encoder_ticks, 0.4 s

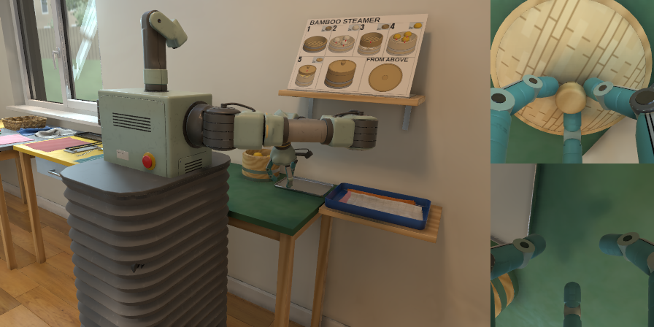R joints 89 55 -94 136 -145 96 67, 440 -214 85, 37 6 -93, -91 23 -35, 56, tips 0 -36 146, 31 18 146, -31 18 146. L joints 88 35 -94 38 -118 102 30, 639 420 54, 0 0 -100, 51 86 0, 26, tips 0 21 147, 20 -12 147, -16 -9 147. Torso joints 284. Base. Camera -643 -717 484, 81 51 -28, 54 -84 3
3058,2673,981,3593,401,3145,2810,56,0,-36,146,31,18,146,-31,18,146,3048,2451,974,2484,702,3209,2393,26,0,21,147,20,-12,147,-16,-9,147,284,0,0,2048

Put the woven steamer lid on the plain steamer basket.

3058,2673,981,3594,401,3145,2810,57,0,-36,146,31,18,147,-31,18,147,3048,2451,974,2485,702,3209,2393,7,0,8,142,6,-3,140,-2,-1,139,284,0,0,2048
